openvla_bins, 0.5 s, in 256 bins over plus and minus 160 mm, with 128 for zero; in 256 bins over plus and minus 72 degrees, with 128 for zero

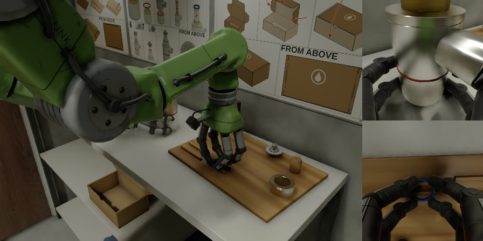R 91 91 687, 3 89 46, -60 -35 72, 12, tips 19 -12 145, 18 15 146, -18 15 146, -18 -16 146. L -44 -6 894, 96 13 26, 18 44 -88, 56, tips 18 37 146, 18 -35 146, -18 -36 146, -18 38 146. Base. Camera 426, -3 -89 -45

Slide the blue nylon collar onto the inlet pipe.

127 117 124 128 128 128 0 128 126 128 128 130 129 128 130 129 128 126 129 128 128 128 128 128 128 83 128 128 128 128 128 128 128 128 128 128 128 128 128 128 128
